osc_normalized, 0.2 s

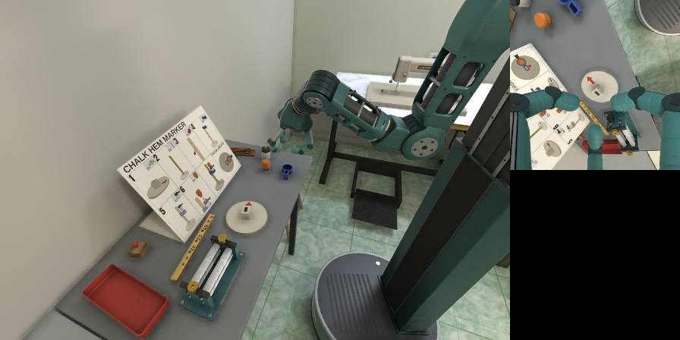R 422 -101 1032, 25 -6 -97, -19 98 -11, 41, tips 0 -29 136, 25 14 136, -25 14 136. Base. Camera 452 523 1462, 8 -77 -63, -100 -6 -5

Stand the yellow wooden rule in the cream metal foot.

[0.002, 0.003, 0.001, 0.000, 0.000, 0.000, 0.43, 0.000, 0.000, 0.000, 0.000, 0.000, 0.000, 0.000, 0.000, 0.000, 0.160, 0.007, 0.161]
